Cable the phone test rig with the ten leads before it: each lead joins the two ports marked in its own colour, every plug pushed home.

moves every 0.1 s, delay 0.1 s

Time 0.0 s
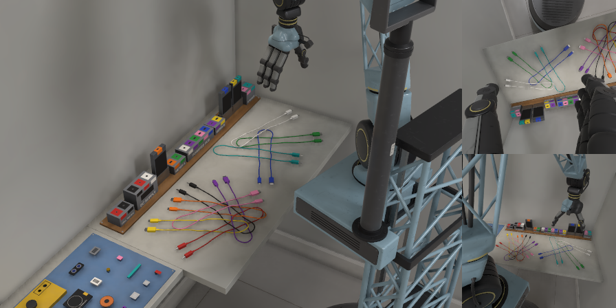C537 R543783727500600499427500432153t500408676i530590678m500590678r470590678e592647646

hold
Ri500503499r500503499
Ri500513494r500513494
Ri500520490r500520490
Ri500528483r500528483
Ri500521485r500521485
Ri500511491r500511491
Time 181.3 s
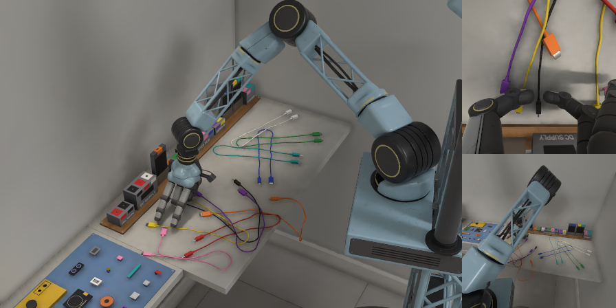C537 R460867655494600495454493411014t500480658i530625657m500517660r470624657e544716684

R500505500
R500504500
R500504500
hold
hold
hold
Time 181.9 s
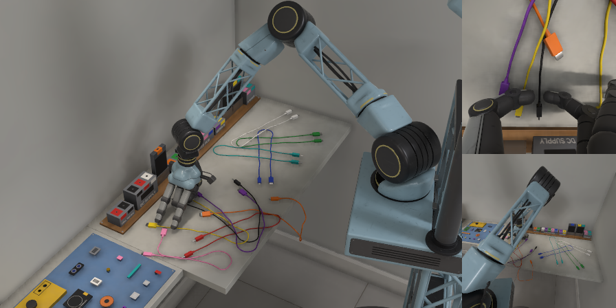C537 R460868656494600496454494411013t500481657i530625657m500517660r470624657e543717684

Rt500499502
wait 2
R499502499
R500501499t500500502m500498500
Rt500504501m500495500
hold
Rt500504500m500495500
Rt500504500m500495500
Rm500495500
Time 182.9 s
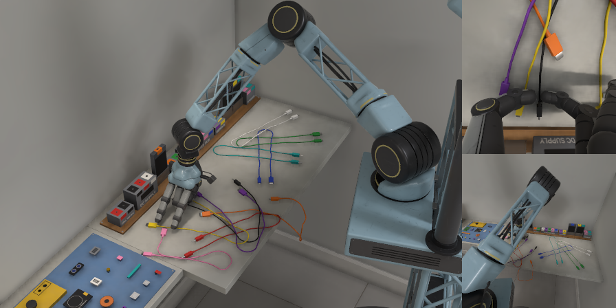C537 R460868656494600496454493411005t500484657i530625657m500512660r470624657e543717684

Rt500504500m500495500
Rt500504500m500495500
R499501499m500495500
R499500499t500504501m500495500
R499500499t500504498i500498502m500493496r500498502
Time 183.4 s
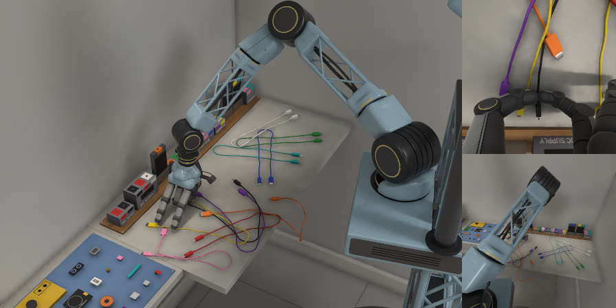C537 R460868655494600496454493411000t500487658i530625657m500507661r470624657e543717684

R498500497500499500500t500509494i500494505m500485490r500493506
R496500493499498501500t500513492i500493506m500479485
R493500488498496501500i500493506r500492506e500508504
R491499486497493501500i500492506r500492506
R490499485496490502500i500492506r500492506
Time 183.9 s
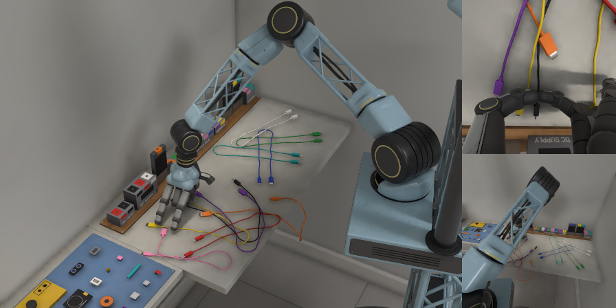C537 R458867652493600494458491410000t500488658i530618663m500506661r470616664e543719685

R489499484495489502500i500492506r500492505
R491500483496491501500i500492505r500492505
R491500483497494501500r500492505
R491500481i500497502r500492505
R491499482i500496502
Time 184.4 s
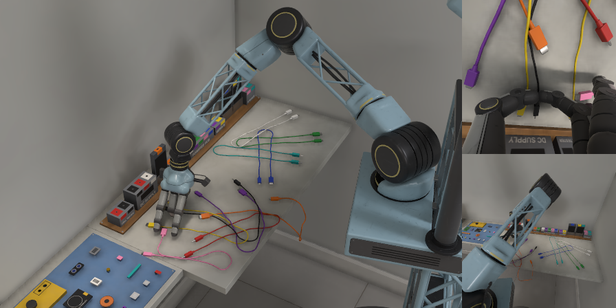C537 R453867643493599486472485405000t500488658i530605671m500506661r470604672e541724686

R492499483
R493499484i500497501r500499500e492501494
R495500489i500497502e495503497
R497500493i500496502r500499500
Rr500497501
